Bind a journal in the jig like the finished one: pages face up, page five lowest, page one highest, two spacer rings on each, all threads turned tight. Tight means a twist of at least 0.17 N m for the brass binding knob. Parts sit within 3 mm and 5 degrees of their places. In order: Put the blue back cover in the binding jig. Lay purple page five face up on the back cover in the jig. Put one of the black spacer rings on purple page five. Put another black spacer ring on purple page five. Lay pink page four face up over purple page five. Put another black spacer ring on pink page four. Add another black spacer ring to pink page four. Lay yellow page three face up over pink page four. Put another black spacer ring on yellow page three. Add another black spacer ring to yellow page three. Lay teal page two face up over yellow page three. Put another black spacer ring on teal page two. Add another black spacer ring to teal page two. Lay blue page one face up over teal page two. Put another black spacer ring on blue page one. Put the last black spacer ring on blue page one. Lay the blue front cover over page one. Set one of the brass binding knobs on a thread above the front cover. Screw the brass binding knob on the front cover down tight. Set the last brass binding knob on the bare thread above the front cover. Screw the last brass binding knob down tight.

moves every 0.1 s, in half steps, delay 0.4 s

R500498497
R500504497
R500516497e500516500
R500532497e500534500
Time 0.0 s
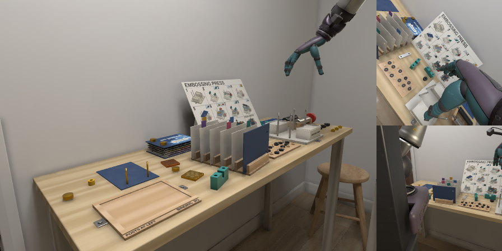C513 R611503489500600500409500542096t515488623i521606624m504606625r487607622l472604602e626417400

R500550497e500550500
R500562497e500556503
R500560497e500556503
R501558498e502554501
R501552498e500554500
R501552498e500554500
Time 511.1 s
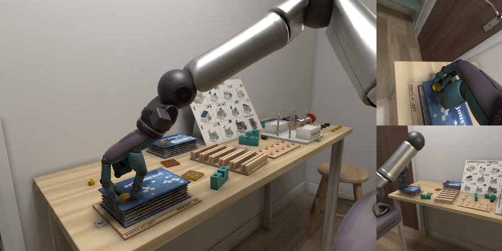C513 R465561362500600500400500495013t514532623i525563626m504559623r490543556l478542551e569467384

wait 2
Rt507526490i497483494m501490496
Rt502508498i499495499m500497499
Rt500499500i500501500m500501500
Rt500497500i500503500m499503500
Rt501495500i500505500m500505500
Rt501489500i500510499m501512500r500499502l500499501
Rt501491500i500507499m502512500r500498506l500498503
Rt501495501i500503500m502506501r500498504l501498506
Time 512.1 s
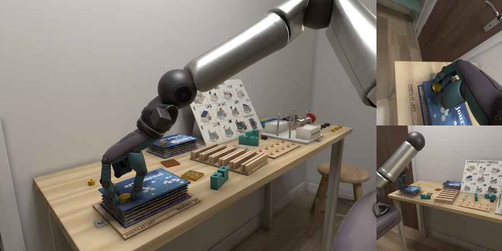C513 R465561361500600500400500495017t513531624i523564626m504561624r490543556l478542551e569468384

Rr500498506l501499503
Rr500499505l501498503
R500498500500498500500t500501500l501499503
R501498498500484500500r500500502
R501496496500470500500r500500501
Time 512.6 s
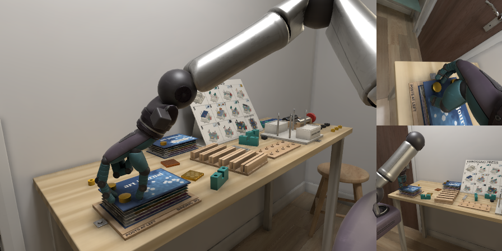C513 R465561361500600500400500495039t515520624i523574625m506574625r490541560l478540554e569468384

R501496498500460500500l500500501
R500496500499456502500l500500501
R502496501499456502500
R502496501499456502500
R502496501500456500500
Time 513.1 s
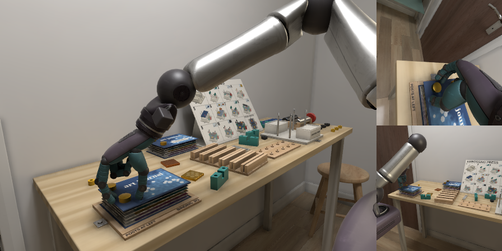C513 R465561361501600500401501488038t515520624i523573626m506573625r490540566l479539558e570472388

R502498501500456500500e491584537
R500498500500454500500
R500500500500454500500
R502500501500456500500
R502502501500456500500
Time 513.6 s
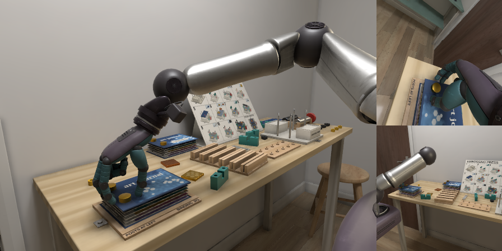C513 R465560361500600500410500457038t515520624i523573626m506573625r490540566l479539559e572489399

R503500499500456500500
R500500500500458500500
R501500498500470500500
hold
hold
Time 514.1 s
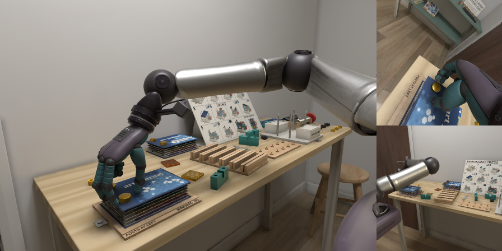C513 R465560362500600500428500430038t515521624i523573626m506573625r490540566l479539559e568503404

hold
hold
Rt500505500i500494500m500495500
R503498499
Rt500505500i500494500m500495500
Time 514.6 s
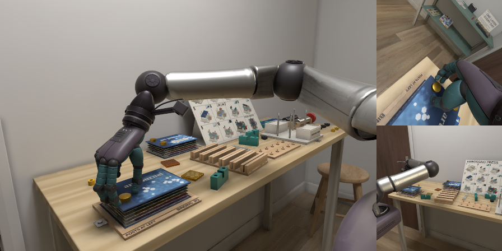C513 R465560362500600500443500418038t515521624i523573626m506573625r490540566l479539559e564507404

Rt500504500i500494500m500495500
Rt500504500i500494500m500495500
Rt500504500i500499500m500495500
R504498501500506500500t500504500m500494500
R504498501500512500500t500501500i500498500m500499500
R503498499500518500500t501515496i499489497m500493497r500500499l500500499
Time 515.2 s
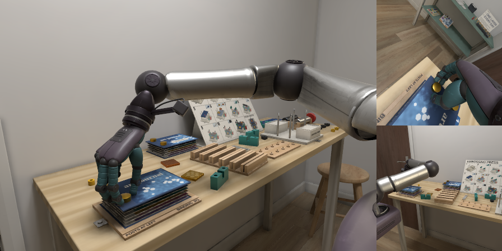C513 R465560361500600500443500418025t515526624i524566626m506567626r490540566l479539559e564507404

R503500499500522500500t503527490i498483494m499487493r500500497l501500497e515490500
R503500499500524500500t503529489i497483494m499485493
R503498499500524500500t504530488i497483494m499485493r500500497l501501497
R503498499500518500500i497483494r500500497
Rt505530487l500500498
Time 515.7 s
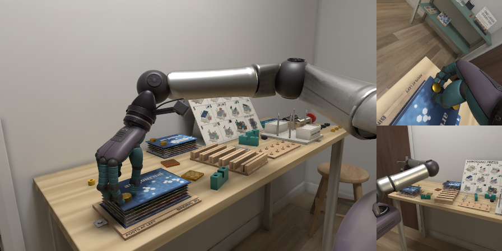C513 R465560361500600500439500421019t515529625i524563626m506563626r490540566l479539559e565506404

Rt506531486i496482493r500500497l500500498
Rm500485493l500500498
Rt506531487i496481493r500501497l500501498
Rt507534485i497479492m500483492
Rt508537482i496477491m500482491l500501499
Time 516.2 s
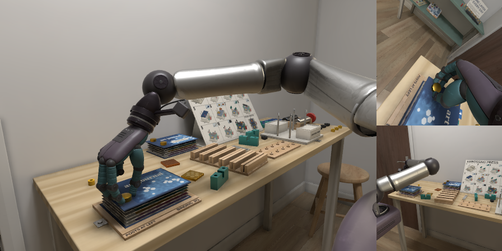C513 R465560361500600500428500431015t513531624i525562626m505561625r490540561l479540555e568503404

Rt508538481i495477490m501482491r500501499l500501499
R503496499t508539480
Ri496475489r499501499l500501499
hold
hold
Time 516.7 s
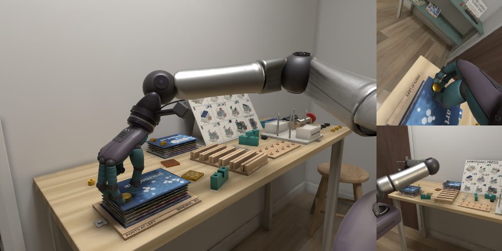C513 R465560362500600500428500431014t514532624i524562626m503559624r490541557l478541552e568503404

Rr500501499
hold
Rt508535483i495478490m498485492
Rt507528489i496482493m499489495
Rt507520493i496485495m500493497
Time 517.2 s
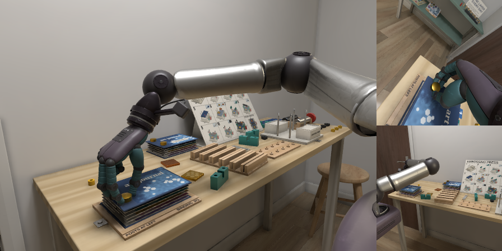C513 R465560362500600500428500431014t514532624i525562626m507559625r490542556l478542551e568503404

Rt506516495i497487496m500495498
R505498497t506513496i497489496m500496498
Rt506511497i497490497m500497499
Rt505510498m500498499
Rt504509498i498491497
R504496499t503508498i499492498m500497499
hold
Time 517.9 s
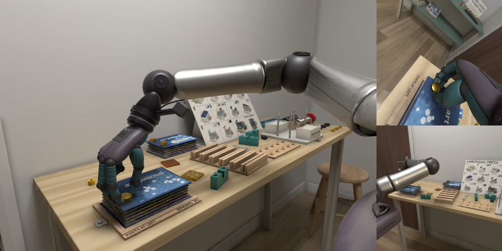C513 R465560362500600500428500431016t514531624i525563626m506560625r490543556l478542551e568503404

Rt503507498i499493498m500497499r500500501l501500501
hold
Rr500500501l501499501
Rt502507499r500500501l500499501
hold
Ri499494498m500498499l500500501
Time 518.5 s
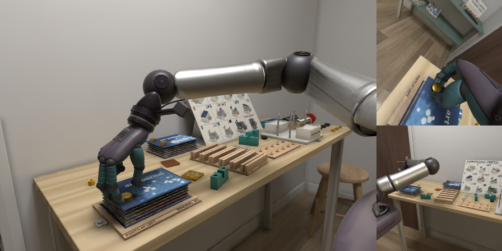C513 R465560362500600500428500431018t516530624i524563626m506562626r490543556l478542551e569503404

R505498497500490500500r500500501
R504498499500480500500t501507498
R504498499500472500500
R504498499500470500500
R504498499499476502500
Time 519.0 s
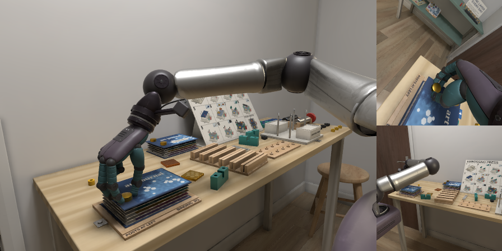C513 R465560362500600500428500431018t516529625i524563626m506562626r490542558l478541552e569503404

hold
R504498499500494500500
Rt499506499
hold
hold
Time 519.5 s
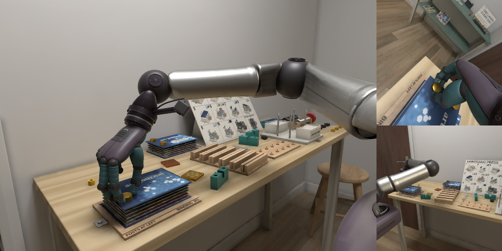C513 R465560362500600500440500420018t517530624i524563626m506562626r490542559l478541553e566506404

R502500501t500510497i499492498m500494498r500499501l501499501
Rt501522492i498486495m500488495
Rt503535484i497479492m499482491
R502498501500502500500t503536483i496478491m499481491r500501498l500501499
R503498499500510500500t502528489i496483494m500485493l500501498
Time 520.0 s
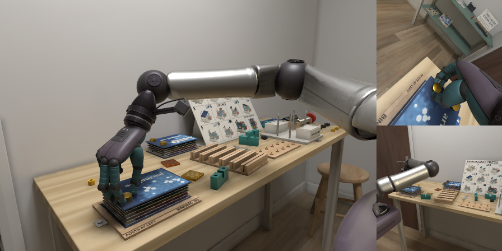C513 R466560361500600500442500419018t516530625i524563626m506563626r490542559l478541553e565507404

R503496499500520500500t501527489r500501497
R503496499500528500500l500501498
R503496499499532502500t503530487i497483493m500484492e524476497
R503498499501534503500
R503498499500534500500t505533485i496482493m499481491
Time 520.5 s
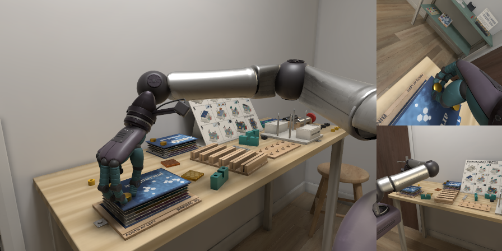C513 R466561362500600500441500419015t516532624i524561625m505562626r490542558l478541553e565507404

R503498499500534500500t507536482i495480491m499479489
R502498501500532500500t509538481i495480491m500478488
R502498501500526500500
R502498501500520500500t512538481
R502498501502514501500
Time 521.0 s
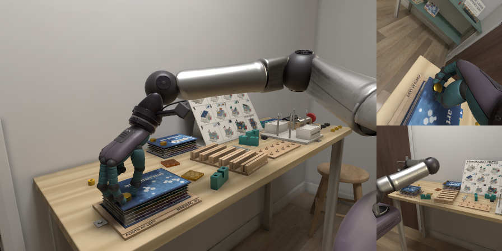C513 R466561361500600500425500434014t512532624i525560625m505563626r490543556l478542551e570501403

R502498501502512501500t511537481i496479491m506479489
R503498499500500500500
hold
Ri494477489
hold
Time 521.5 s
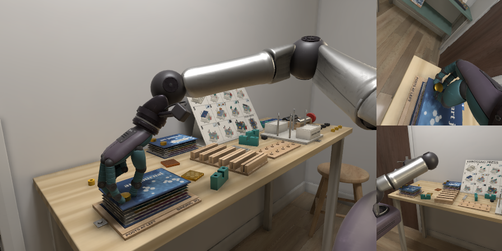C513 R466561361500600500414500449012t511533623i524560625m499561625r490543556l478542551e572494401

R503498499
hold
R503498499500508500500
R503496499500518500500
R503496499502526501500
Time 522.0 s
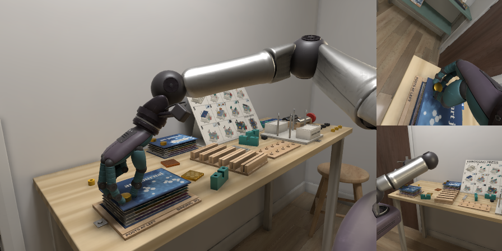C513 R466561361500600500414500448013t512533624i525560625m503562625r490543556l478542551e572494401

R503496499502530501500t511537481
R503498499500532500500
R501498498500532500500
R503498499500524500500
hold
hold
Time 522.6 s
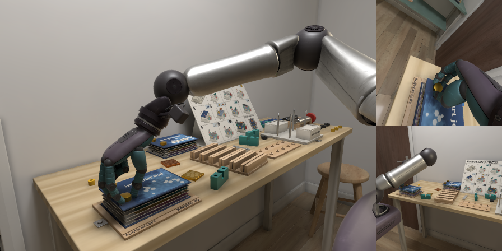C513 R466561361500600500409500459013t512533623i525560625m503562625r490543556l478542551e573488398

hold
hold
R502496501500512500500t512537481i494476489e498482487
R502496501500524500500
R503496499500532500500
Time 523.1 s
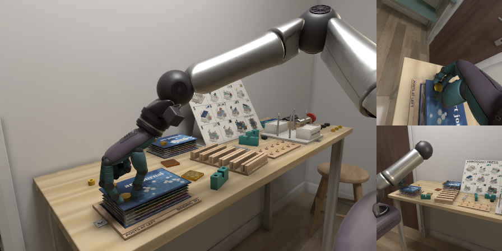C513 R466561361500600500404500472013t512533624i525560625m503562625r490543556l478542551e572479394

R501496496500534500500i493476488m502477488
R501498496500536500500
R503498503500534500500t501535482i495480490m502479489
R510504507501524498500t494520489i499484493m501483492
hold
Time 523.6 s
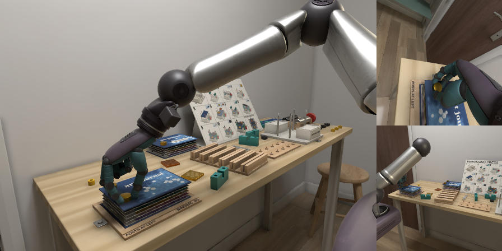C513 R466561361500600500402500482012t516533624i527558625m503562625r490543556l478542551e571474390

R513504506t495518489i499484493
Rt494516490
R513506504501502498500
R513506504
hold
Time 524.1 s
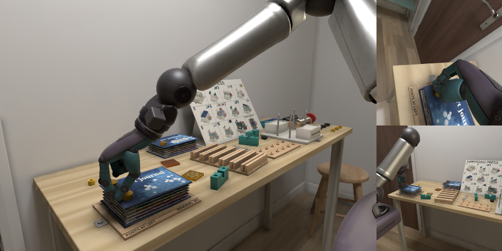C513 R464560360499600500400499501000t527554617i520553623m508555623r490543556l478542551e567463378

hold
R502498501500500500500
hold
Rt492515490i498483493m497484492
Rt492515489m497485492
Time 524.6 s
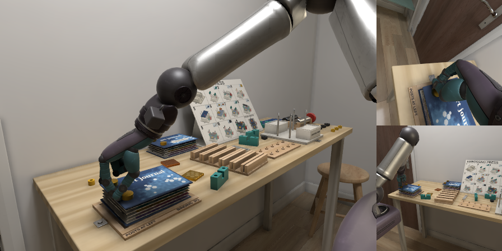C513 R464559360499600500400499502000t529555616i521553623m508555623r490543556l478542551e567462377

Rt491516488i495484493m498486492
Rt487518489i491489496m500492496r499501499
Rt486512493i492494499m500497499r499501498l500501498
Rt486503497i494496500m500502501r500501498
Rt491493501i502498501m501505503r500501498l500501498
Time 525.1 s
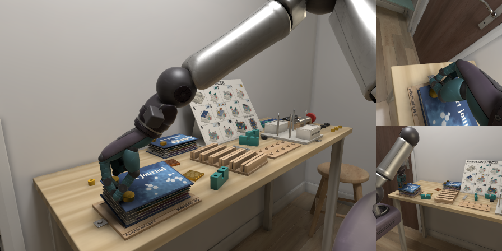C513 R464559360499600500400499502000t536551616i527549623m505544619r490543556l478542551e567462377

Rt490487504i503502501m501508504r500501498l500501499
Rt491487504i502503501m501507504r500500501l500499501
Rt492501500i500495498m500499499r500499504l501498504
R508504500t495516493i498486493m499488493
Rt501528486i497479490m498481489
